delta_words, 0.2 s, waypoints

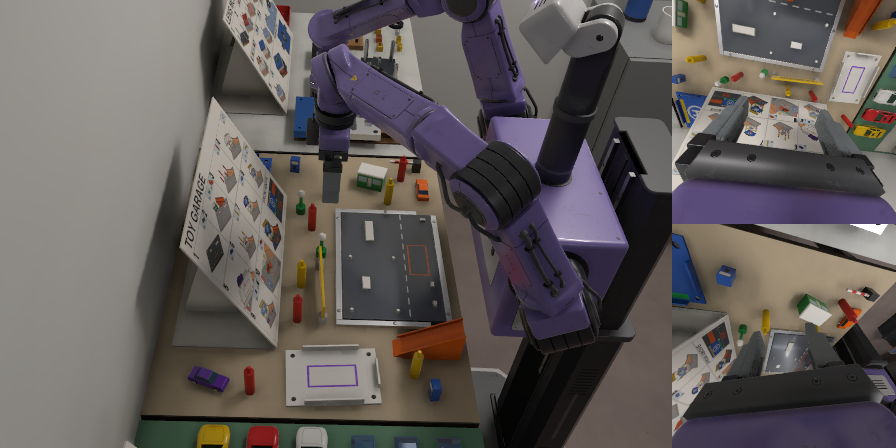R 56 917 1263, 15 93 -32, 92 -1 39, 58. L 36 788 935, 0 100 0, -1 0 -100, 94. Base. Camera 1058, 4 69 72, 100 -6 0

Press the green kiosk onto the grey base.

R right 27 down 17 near 13 tipnear 3 ccw 19 tipright 2 L right 0 B500500500
